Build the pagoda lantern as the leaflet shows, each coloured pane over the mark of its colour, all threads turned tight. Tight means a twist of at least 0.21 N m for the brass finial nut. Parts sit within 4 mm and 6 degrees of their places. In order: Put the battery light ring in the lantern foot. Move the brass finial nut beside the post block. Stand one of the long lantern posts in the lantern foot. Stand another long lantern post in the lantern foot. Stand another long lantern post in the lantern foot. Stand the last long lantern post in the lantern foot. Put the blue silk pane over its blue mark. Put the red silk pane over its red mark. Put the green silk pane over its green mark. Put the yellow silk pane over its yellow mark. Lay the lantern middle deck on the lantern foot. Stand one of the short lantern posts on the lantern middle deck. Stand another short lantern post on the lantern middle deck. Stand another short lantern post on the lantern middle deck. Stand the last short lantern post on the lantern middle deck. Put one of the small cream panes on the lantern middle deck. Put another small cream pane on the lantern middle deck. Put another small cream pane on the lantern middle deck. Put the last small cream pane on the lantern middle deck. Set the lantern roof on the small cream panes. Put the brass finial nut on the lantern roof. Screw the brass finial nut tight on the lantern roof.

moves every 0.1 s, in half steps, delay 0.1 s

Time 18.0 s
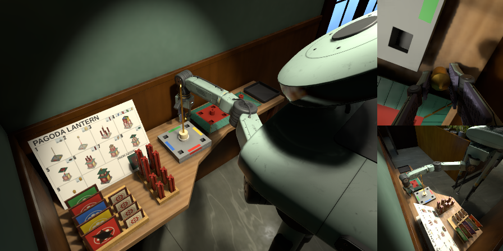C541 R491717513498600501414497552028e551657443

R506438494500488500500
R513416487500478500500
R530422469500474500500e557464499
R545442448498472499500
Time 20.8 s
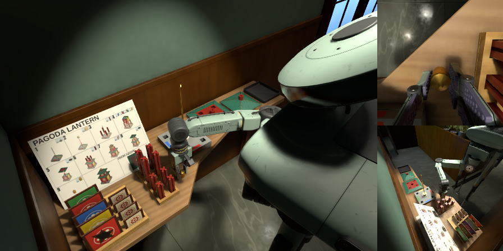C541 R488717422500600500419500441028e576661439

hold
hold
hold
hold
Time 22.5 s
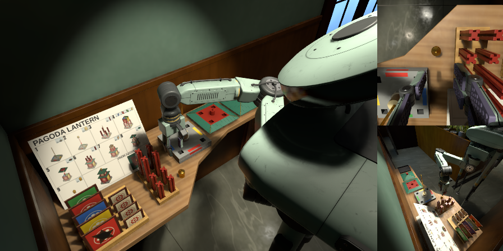C541 R481677424500600500419500442044e569630441

R408480529
R411496528
R431510522
R461520511
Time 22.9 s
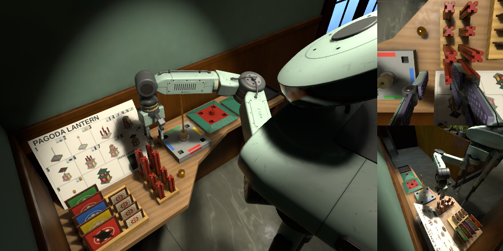C541 R462671430500600500419500442038e550626442

R483520506
hold
hold
R500502500
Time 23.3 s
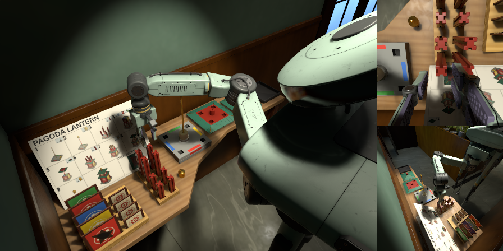C541 R456674431500600500419500442038e545628442

hold
hold
R500514500e500500500
R499528502e502506501
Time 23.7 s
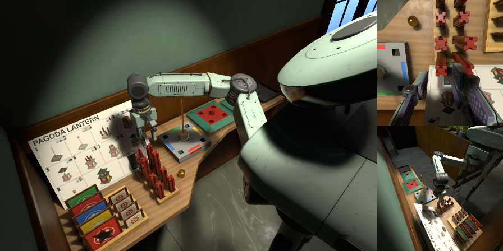C541 R456675431500600500419500442038e545628442

R499542502e501516503
R500544500
R500536500
R500522500500500500472
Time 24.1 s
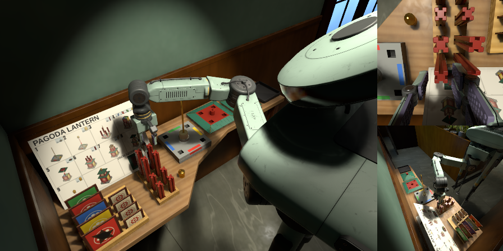C541 R456682432500600500419500442038e545631443

R500510500
R500504500
R500502500
hold
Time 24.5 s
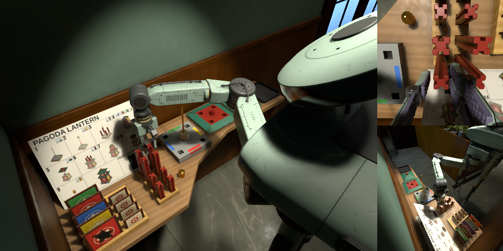C541 R456686432500600500419500442028e545633443

hold
hold
hold
R500488500
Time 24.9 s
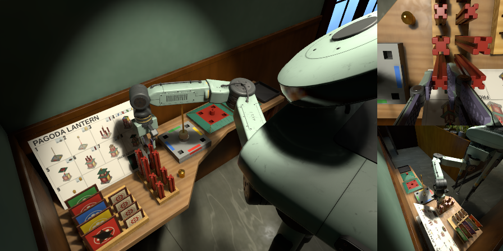C541 R456686432500600500419500442021e545633443

R500472500
R501446503
R501426510e500460493
R505418531e502458492
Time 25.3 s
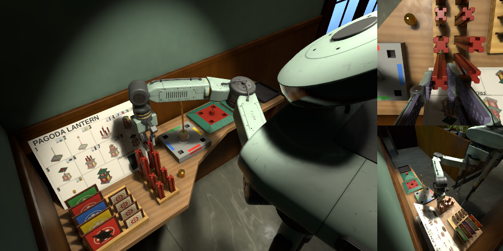C541 R456679432500600500419500442021e545630442

R509424555e504468493
R512442577e506476494
R514462590e505486496
R519478597e505494499
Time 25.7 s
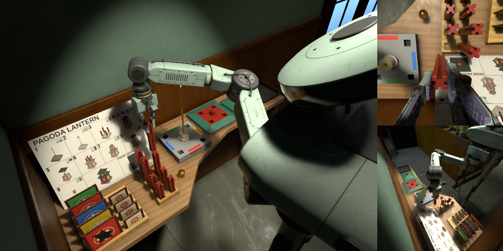C541 R458665440500600500419500442021e546623441

R524488600e507498500
R535492598e512500500
R544492594e516500500
R555492584e523500500
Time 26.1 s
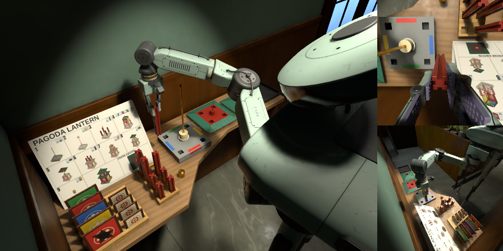C541 R463660464500600499419500442021e547622441

R566494581e531500500
R574494575e538500499
R578498565500498500500e540500499
R577514558e542510500
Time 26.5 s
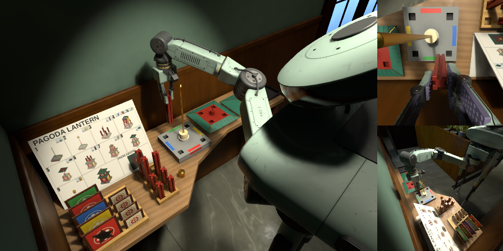C541 R477658482500600500419500442021e553622441

R574534556e542518500
R554556542
R532566524
R514556511
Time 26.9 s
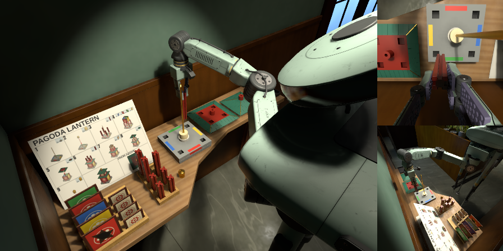C541 R492665493500600500419499441021e562626441

R507536504
R502516501
hold
R498500499
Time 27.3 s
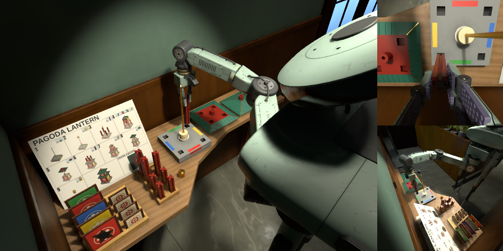C541 R494674495500600500419500441021e564631442

hold
R498502499
R498510499
R497520501503500499500
R499526502
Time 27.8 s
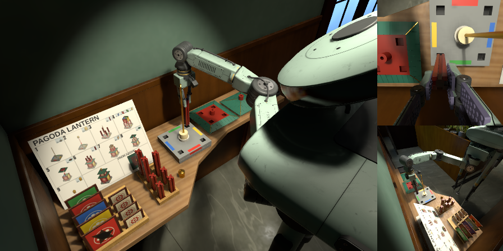C541 R494676495500600500419500441021e564632442

R500526500e504504500
R500528500e504508500
R500526500
R500518500
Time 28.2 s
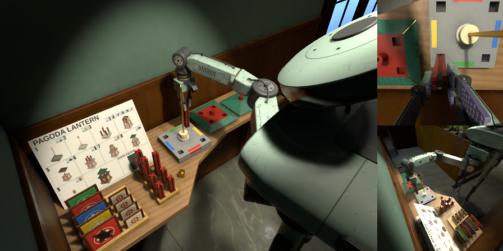C541 R493681495500600501419501441021e565634442

hold
R500502500
hold
R500502500500500500514
hold
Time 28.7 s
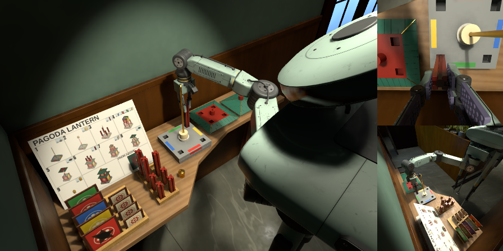C541 R493683495500600501419501441021e566635442

hold
hold
hold
hold
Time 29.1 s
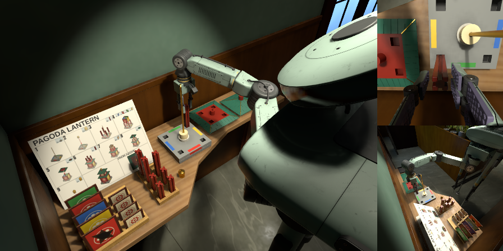C541 R493683495500600501419501441035e566635442

R500498500
R500486500
R500470500
R498444499
R494422494e486460496
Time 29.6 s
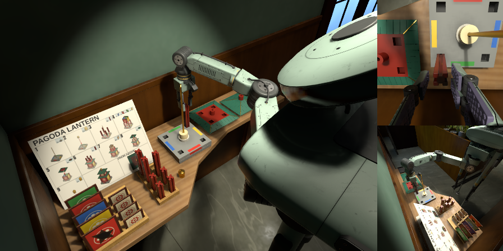C541 R493678495500600501419501441035e565634442

R479412480e478450494
R462414466e471452494
R445438448e465462496
R431466436498500499503e468458490
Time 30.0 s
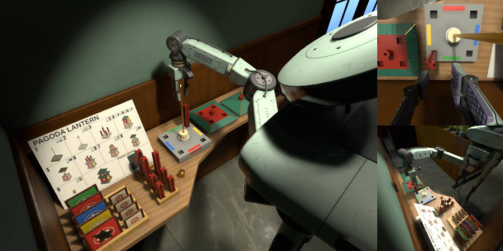C541 R488660489500600502419501441035e561624441

R423494430e467470492
R419508426e462486498
R423522426499498502500e463506503
R427526424499498502500e463510503
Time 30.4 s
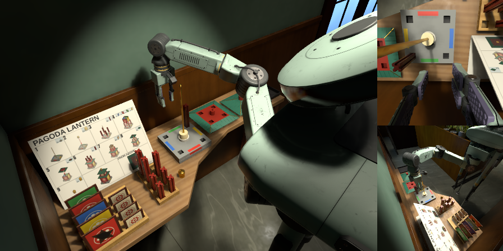C541 R473658476501600501419501441038e553618440

R436530420e468508502
R444532411
R462532407
R478530401
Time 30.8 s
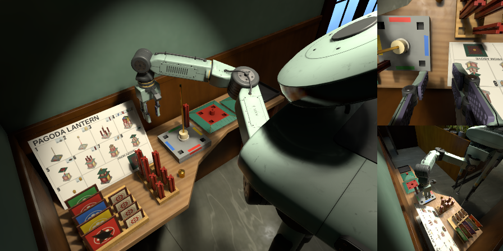C541 R459665458500600501420501440038e546620440

R496528397e511504502
R511526399e516500500
R526524406e523498500
R533520417
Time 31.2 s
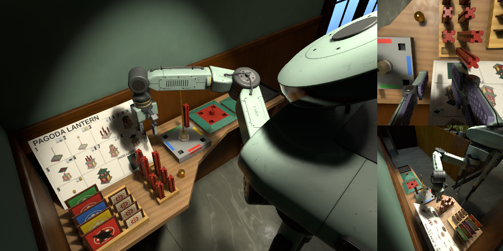C541 R457671436500600501420501440038e547621441

R528512442
R520508463
R509504485
R505500496
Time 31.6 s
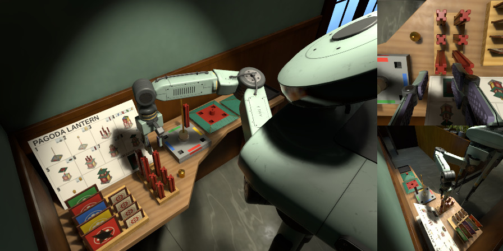C541 R463675421500600501420500440038e551622441

hold
hold
R499514502498498499500
R499530502
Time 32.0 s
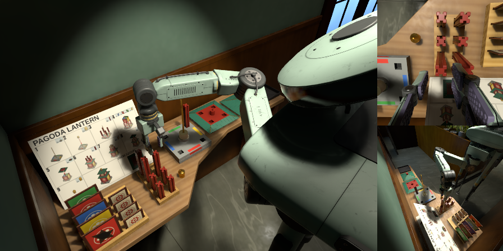C541 R464675421500600500420500440038e552622441

R500542500
R500544500e502516504
R500536500
R500522500499500502472
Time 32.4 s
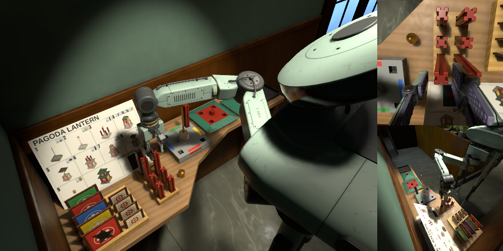C541 R464683422500600500420500440038e551626442

R500510500
R502504501
R500502500
hold
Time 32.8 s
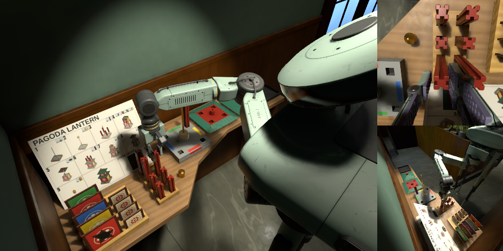C541 R464686422500600499420499440027e552627442

hold
hold
hold
R500488500
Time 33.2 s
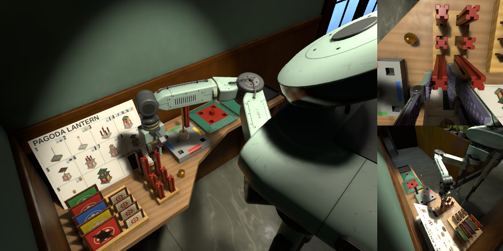C541 R464686422500600499420499440021e552627442

R502474501
R506462506
R515460514
R536464533e539482493
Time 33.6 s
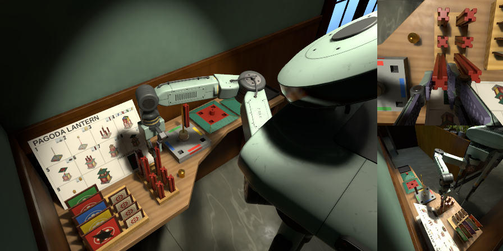C541 R464680422499600499420499440021e552626442

R557474553e561490492
R567478563e573498490
R571484568501502498500e573502488
R575486570e569504486
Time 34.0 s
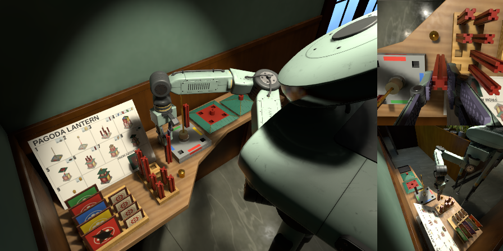C541 R477674434499600499420499440021e565624440

R575488570e568510484
R576490571e562506481
R575492570e559504479
R573494569e551508481
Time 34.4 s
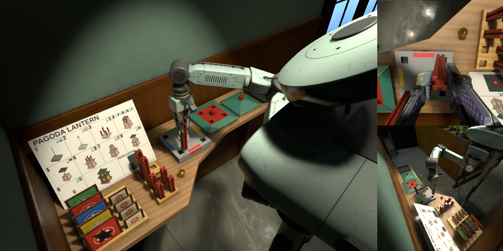C541 R493672450500600499420499440021e580625437

R573498569e545512483
R569502567500502500500e541510482
R561508558e535508484
R542514539
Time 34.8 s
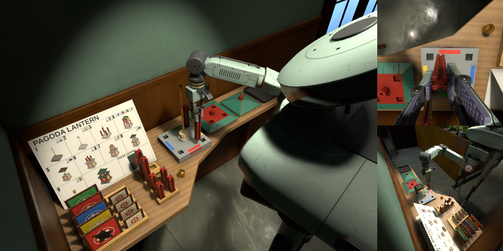C541 R508671465499600499419499441021e590627433

R523516521
R509510508
hold
R500500500
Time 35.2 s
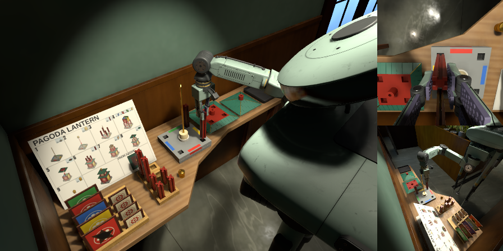C541 R513674469500600500419500441021e593629431

hold
R500502500
R497512501501500498500
R496522500
R497526501
R500524500
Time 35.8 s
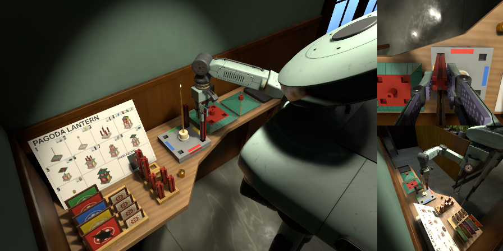C541 R513676469501600500419501441021e593630432

R500526500
R500528500
R500518500
hold
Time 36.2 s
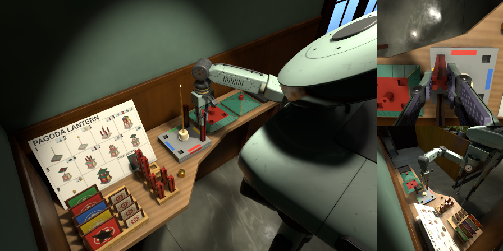C541 R512682469501600500419501441021e594634432

hold
R500502500500500500514
hold
hold
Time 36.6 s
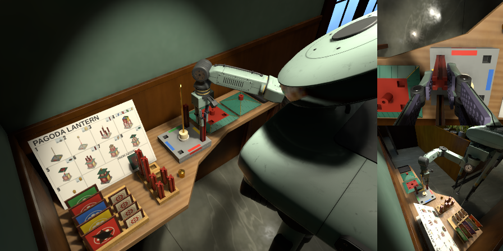C541 R513683469501600500419500441021e594634432

hold
hold
hold
R500492500
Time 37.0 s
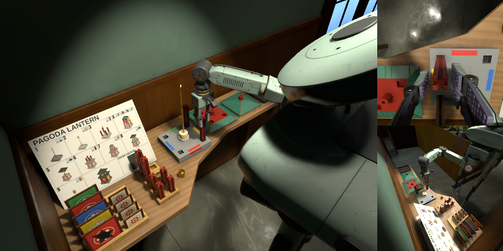C541 R513683469501600500419500441035e594634432

R500480500
R497464498e497476498
R494448494e495466497
R484450476
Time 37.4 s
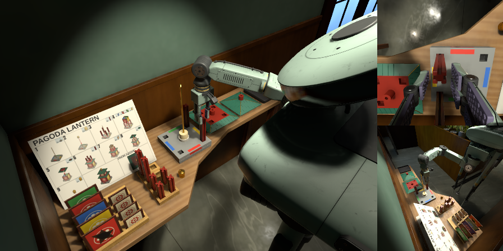C541 R512677468500600500419500441035e593632432

R464466451
R446486430500498500503
R436498424e467484513
R430504426
